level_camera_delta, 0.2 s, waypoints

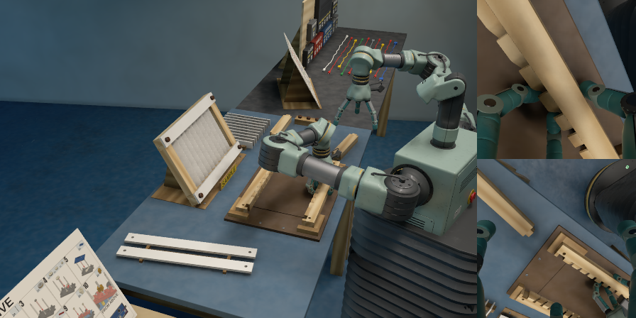R 440 856 1788, 1 100 0, -25 0 -97, 142, tips 0 -82 147, 71 41 147, -71 41 147. L 285 1028 1570, 4 100 4, 93 -2 -37, 41, tips 0 38 147, 23 -14 146, -16 -13 146. Base. Camera 1886, 0 50 87, 100 0 0

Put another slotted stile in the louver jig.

R500500500500500500500 L500505499500500500485t500492498i498504498m502507498 B500500500
